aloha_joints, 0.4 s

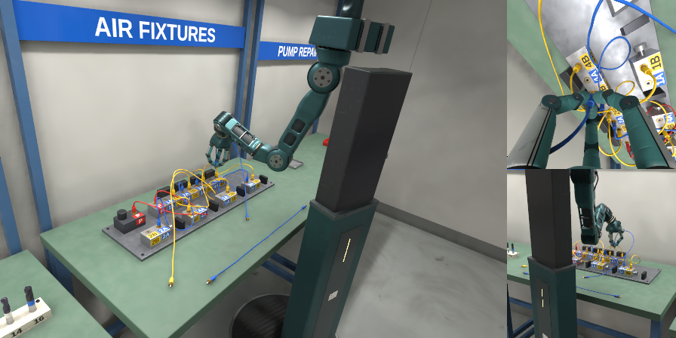R joints -34 13 105 -40 -95 -114, 464 168 152, 15 6 -99, -75 66 -7, 6, tips 0 -12 151, 10 6 151, -10 6 150. Torso joints 792. Base. Camera -656 835 730, 72 -56 -41, -57 -81 12
[-0.595, 0.221, 1.841, -0.705, -1.652, -1.985, 0.04, 0.000, -0.012, 0.151, 0.010, 0.006, 0.151, -0.010, 0.006, 0.150, 0.792, 0.000, 0.000, 0.000]

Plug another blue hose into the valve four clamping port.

[-0.584, 0.225, 1.675, -0.700, -1.521, -1.886, 0.09, 0.000, 0.009, 0.138, -0.016, -0.009, 0.131, 0.014, -0.008, 0.131, 0.792, 0.000, 0.000, 0.000]
